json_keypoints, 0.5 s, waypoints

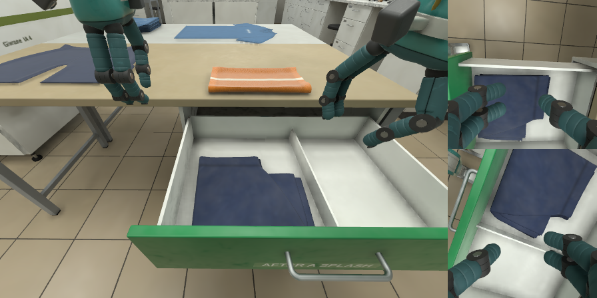R 398 -183 299, 10 11 -99, 88 45 14, 46, tips 0 -32 145, 12 31 147, -12 31 147. L 469 137 319, 9 0 -100, 100 1 9, 34, tips 0 26 145, 12 -26 146, -12 -25 146. Base. Head 0 43. Camera 191 0 438, 73 0 -68, 0 -100 0
{"right": {"points": [386.1, -196.6, 417.5, 368.8, -198.2, 294.3, 427.0, -168.7, 303.3], "thumb": [0.0, -32.2, 145.4], "index": [11.5, 30.7, 146.5], "middle": [-11.5, 30.9, 146.9]}, "left": {"points": [458.7, 137.5, 438.0, 496.5, 137.0, 321.0, 442.3, 136.7, 316.1], "thumb": [0.0, 26.2, 145.1], "index": [11.5, -25.6, 146.4], "middle": [-11.5, -25.0, 146.1]}, "base": [0.0, 0.0, 0.000], "head": [-0.001, 0.749]}

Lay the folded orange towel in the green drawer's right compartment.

{"right": {"points": [421.6, -153.6, 427.9, 399.7, -153.9, 305.3, 465.5, -153.5, 311.4], "thumb": [0.0, -32.4, 145.4], "index": [11.5, 30.9, 146.5], "middle": [-11.5, 31.1, 146.9]}, "left": {"points": [458.8, 137.6, 437.5, 496.6, 137.1, 320.4, 442.3, 136.8, 315.6], "thumb": [0.0, 26.8, 145.2], "index": [11.5, -25.7, 146.4], "middle": [-11.5, -24.9, 146.1]}, "base": [1.7, -1.7, 0.000]}
